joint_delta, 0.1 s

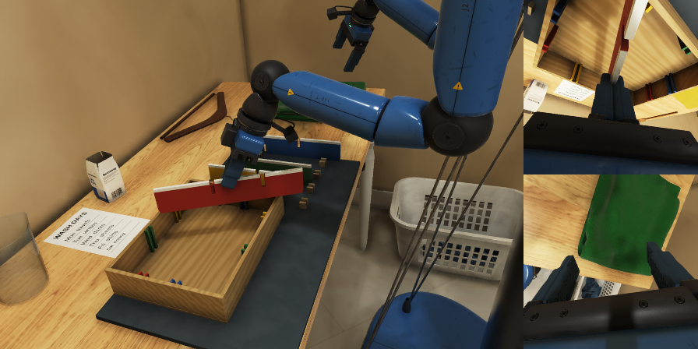R joints 23 -6 120 0 -86 113, 456 -375 231, 44 -18 -88, 59 -68 44, 94. L joints -4 -7 108 -18 -80 40, 475 258 160, 37 28 -89, -59 81 1, 5. Torso joints 832. Base. Camera 31 833 616, 45 -72 -53, -87 -49 -9

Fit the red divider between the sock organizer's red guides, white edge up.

L504561437454452636495 B500500500
